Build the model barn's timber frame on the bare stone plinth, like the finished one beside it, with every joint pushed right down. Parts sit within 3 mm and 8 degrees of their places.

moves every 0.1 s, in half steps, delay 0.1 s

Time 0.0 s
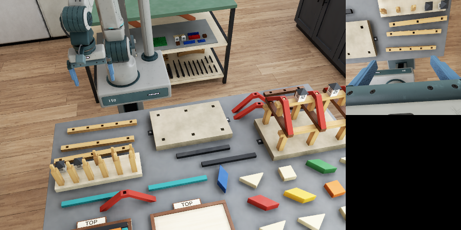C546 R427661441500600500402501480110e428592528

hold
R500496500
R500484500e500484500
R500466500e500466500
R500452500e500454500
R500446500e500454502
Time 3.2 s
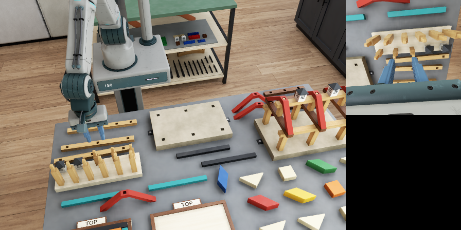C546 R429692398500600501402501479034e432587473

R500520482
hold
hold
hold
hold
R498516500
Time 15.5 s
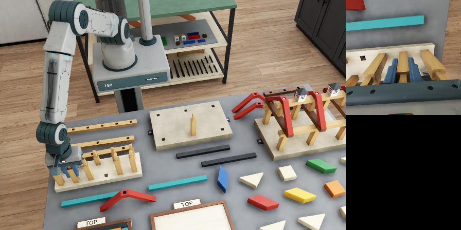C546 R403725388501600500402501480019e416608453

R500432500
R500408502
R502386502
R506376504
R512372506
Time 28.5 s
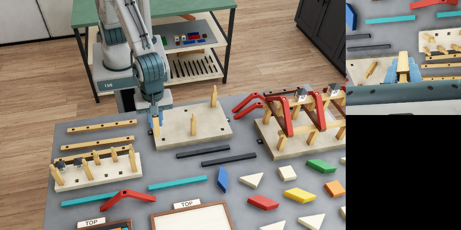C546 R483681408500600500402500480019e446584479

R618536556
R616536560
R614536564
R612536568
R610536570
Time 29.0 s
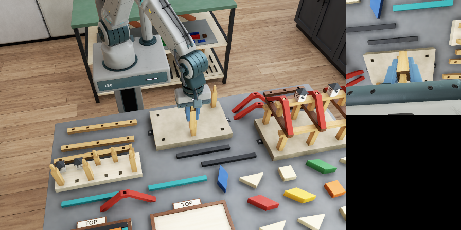C546 R513690424500600500402500480019e460588481

R606536574
R602536576
R590538572500502498500
R574540562
R546540540
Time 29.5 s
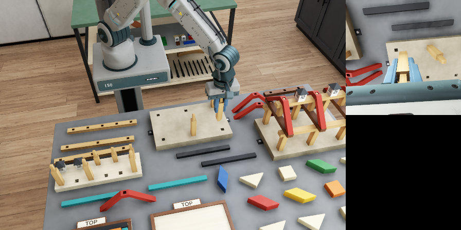C546 R538700443500600500402500481019e476594484

R522536520
R504524506
R500508500
hold
hold
R500518500
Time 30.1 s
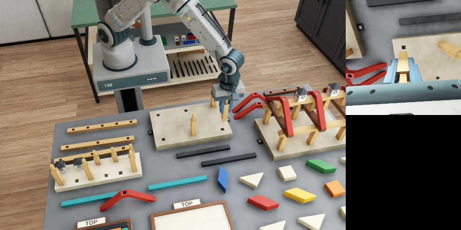C546 R543707447501600500402501481019e481597485

R500538500
R500556500
R500558500
R498554500
R498542500
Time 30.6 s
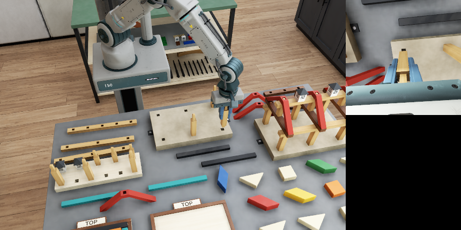C546 R543716447500600500402500481019e485602482

R498534500
R500532500
R500528500
hold
hold
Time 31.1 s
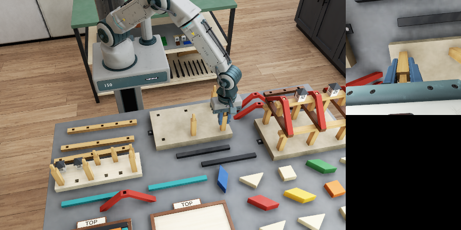C546 R543723446501600500402500481019e487605481

R500508502
R500502502500498500515
R500500502
hold
hold
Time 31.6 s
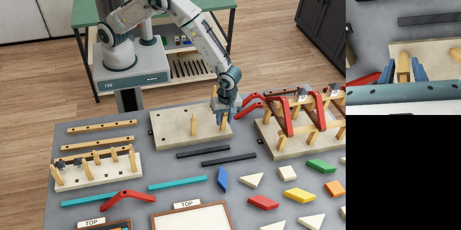C546 R543723447500600499402500480034e487605481

R500496500
R500484500
R500466500
R498450500
R500442500
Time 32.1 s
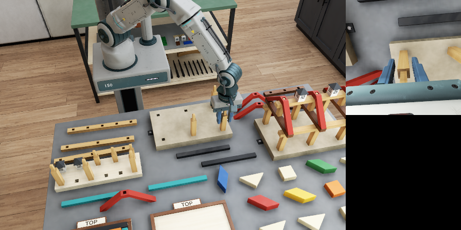C546 R543720447500600500402500480034e486603482

R500438500
R500438498
R494436498
R484436494
R458452482
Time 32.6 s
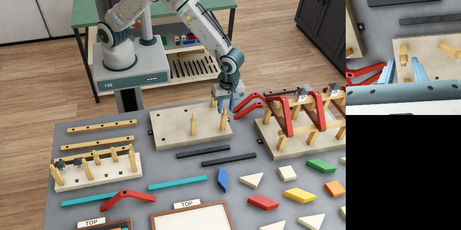C546 R542704447501600499402501480034e481596486

R430474470
R400490456
R384496450
R376500446
R376500446
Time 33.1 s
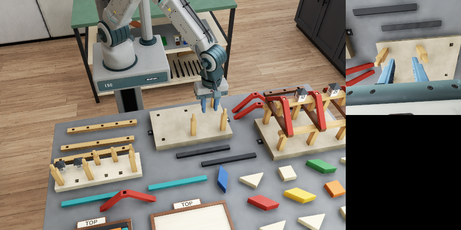C546 R523697438501600499402501480034e468588485

R376502446
R376502448
R376502448
R376502448
R376502448e444500478
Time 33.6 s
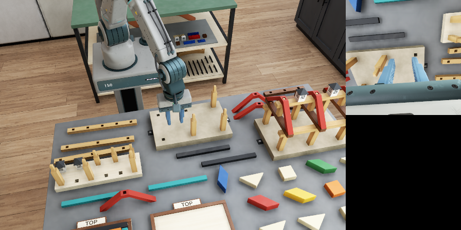C546 R491698424501600499402501480034e453584482

R376502446e444504476
R376502446e448506476
R378504446500500502500e450508474
R378504448e450512472
R376502448
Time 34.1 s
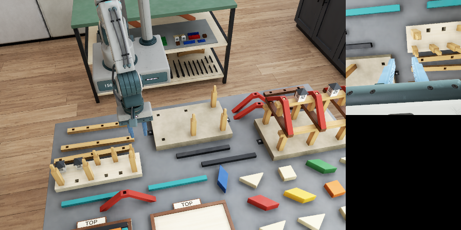C546 R460698410501600500402501480034e439585476

R376502446
R378502446
R382504450
R392504454
R418504466
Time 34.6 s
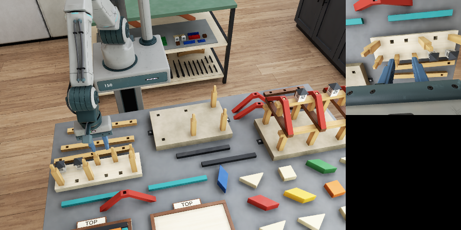C546 R428699396501600500402501480034e426590468

R448502476
R476502490
hold
R500500500
hold
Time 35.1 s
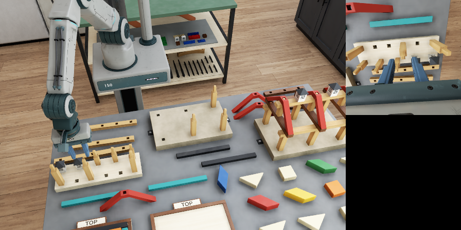C546 R416700391501600499402500480034e420594465

R502502500
R502516500
R502536500
R500564500
R500584498
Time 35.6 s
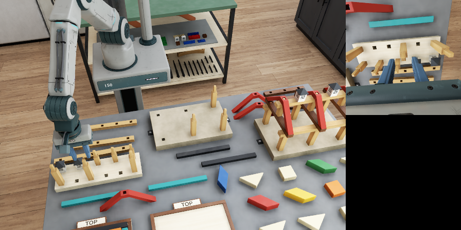C546 R416703391500600499402500480034e420595464

R500588500
R500578500
R500556500500500500500
R500536500
R500516500
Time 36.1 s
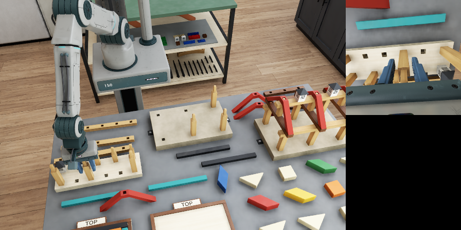C546 R416723391500600500402500480034e419604455

hold
hold
R500498500500500500466
hold
hold
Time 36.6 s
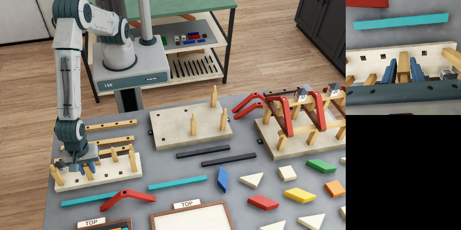C546 R416725391500600500402500480019e419605454

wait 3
R500484500
R500462500
R500428500
R502402502
R514390508
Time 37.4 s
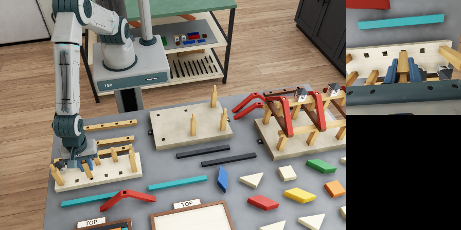C546 R416717391500600500402500480019e419601457

R532392516
R560402530
R582414544
R598434556
R606456560
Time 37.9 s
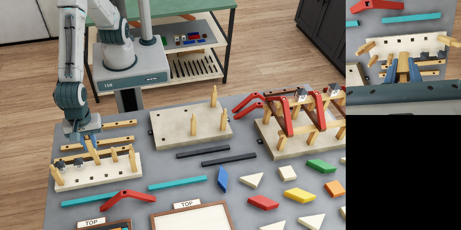C546 R427691396500600499402500480019e425587472

R612480566
R614494570
R614506576
R610518576
R604540574
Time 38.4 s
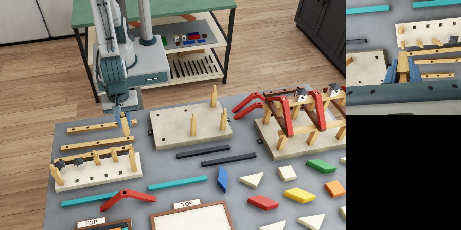C546 R455686414500600500402500480019e436579485

R596558570
R584570566
R572572556500500498500
R546562538
R522546518
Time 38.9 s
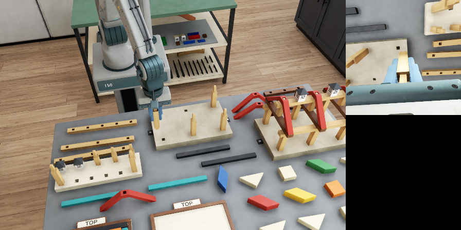C546 R479700432500600500402500480019e446580486

R504524504
R500508500
hold
hold
R500518500
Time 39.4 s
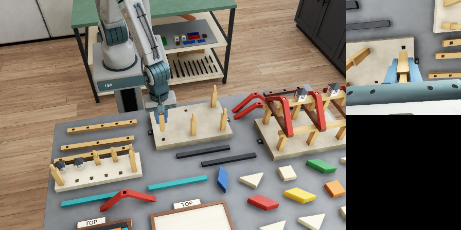C546 R481707434501600500402501480019e449582483

R500538500
R500556500
R500560500
R498554500
R498544500
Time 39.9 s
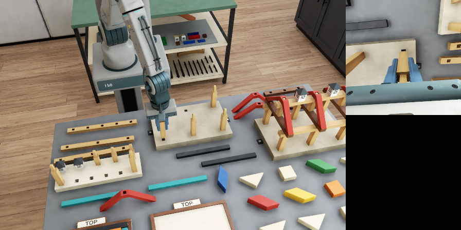C546 R482717434501600500402500480019e452587477

R500534500
R500530500
R500526500
hold
hold
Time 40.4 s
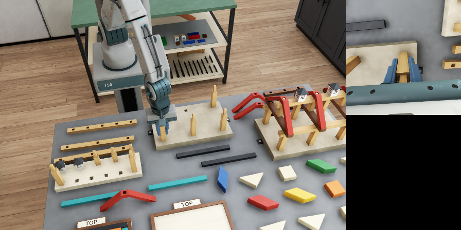C546 R481723434501600499402500480020e455591473

hold
R500508502
R500500502502500500515
hold
R500498500
hold
R500496500
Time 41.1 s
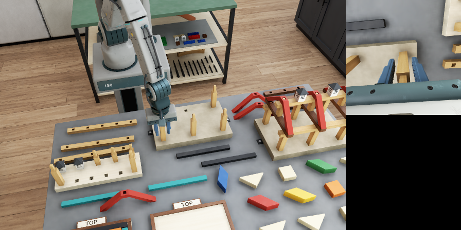C546 R481724434500600500402500480034e455591473

R500484500
R500466500
R500450500
R500440500
R500436500
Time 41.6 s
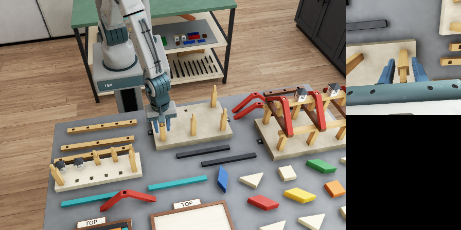C546 R481719434501600500402501480034e452587477

R498436498
R494436494
R488436486
R472454460
R450478432
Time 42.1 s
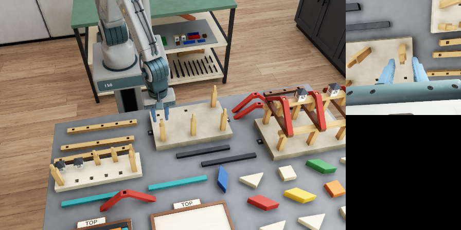C546 R481702433501600500402501480034e447580486

R432498406
R422506396
R420508396
R426508402
R444508424
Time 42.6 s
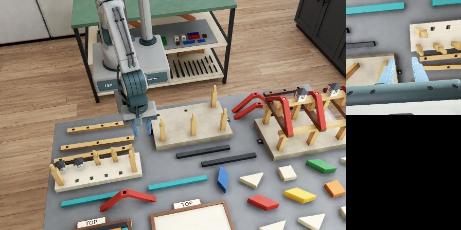C546 R464699410501600501402501480034e441586475

R464508452
R484504478
hold
hold
hold
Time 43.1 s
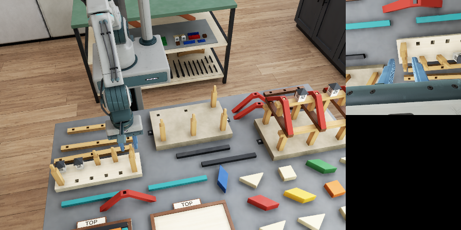C546 R456700399501600500402501480034e437591468

hold
R500516500
R500536502
R500564502
R500584500
R500588500
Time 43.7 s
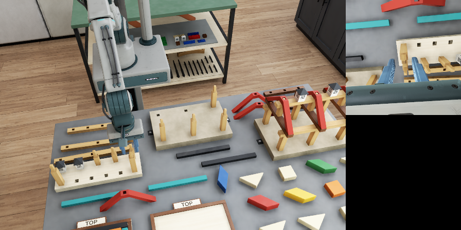C546 R456707399501600500402501480034e438593465

R500578500
R500554500
R500534500
R500516500
hold
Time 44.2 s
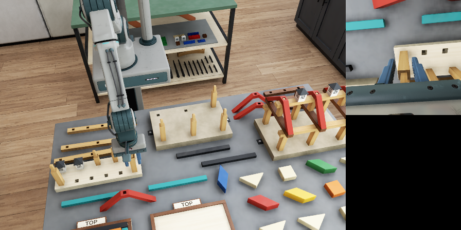C546 R456724399501600500402501480034e440602457

hold
R498498500500500500466
hold
R500500500
hold
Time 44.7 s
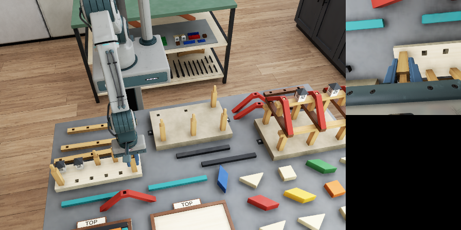C546 R455725399501600500402501480019e440602457

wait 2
R500484500
R500466500
R500434500
R500408502e486456542
R506390508e488448554
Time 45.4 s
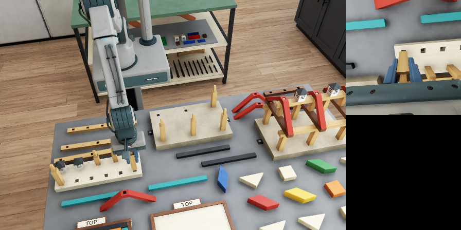C546 R456718399501600500402501480019e439598460

R516386520e496446562
R538394542e506444570
R554406562
R562416574
R566422580
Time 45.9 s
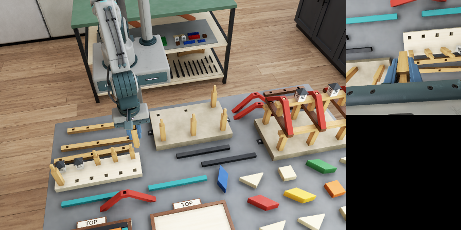C546 R462691407501600500402501480019e439584477

R566428584
R566438588
R568462596
R570486604
R568514604
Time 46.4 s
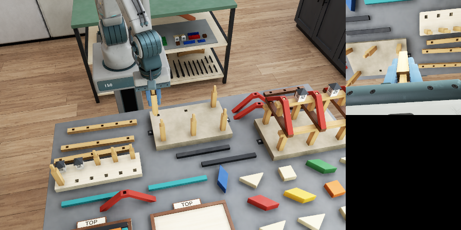C546 R479674429501600500402500480019e441575497

R564534600
R558556594
R554570592
R550578592
R548578590
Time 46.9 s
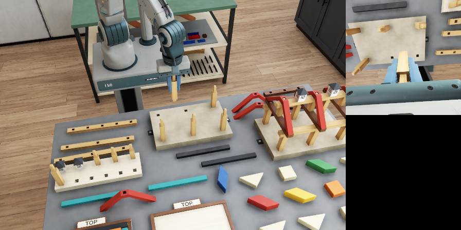C546 R495684455500600500402500480019e445573504

R544578584
R536576570
R522562546
R508544520
R502522504
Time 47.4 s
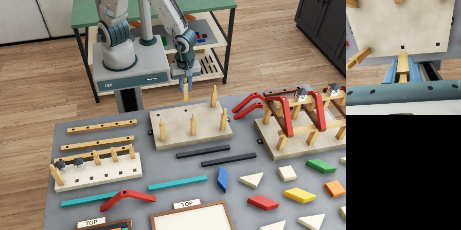C546 R505704474500600500402500480019e456577500

R500508500
hold
hold
R498518500
R498538500
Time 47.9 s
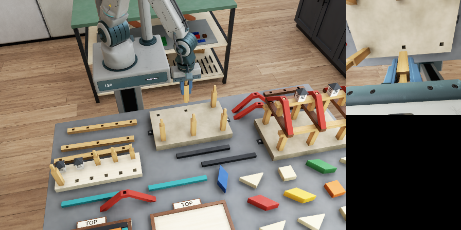C546 R505707475500600500402500480019e458578499

R500554500
R500558498
R498554500
R500544500
R500534500
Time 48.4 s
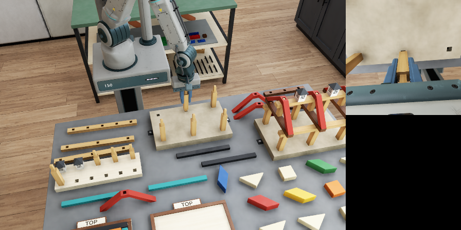C546 R505720475500600500402500480019e466584493

R500530500
R500524500
hold
hold
R500508500
R500502500500500500515
